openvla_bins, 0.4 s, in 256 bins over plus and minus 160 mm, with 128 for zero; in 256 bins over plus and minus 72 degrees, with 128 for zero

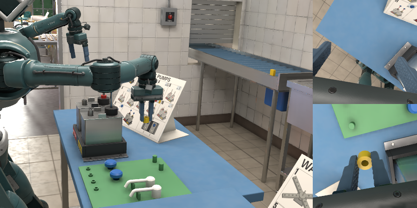R -39 52 1406, -4 96 28, -95 5 -31, 21. L -375 -229 1824, 8 92 39, 71 22 -67, 107. Base. Camera 623, 4 -96 -28

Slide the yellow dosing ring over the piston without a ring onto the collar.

108 67 165 130 75 113 29 128 128 128 128 128 128 249 128 128 128
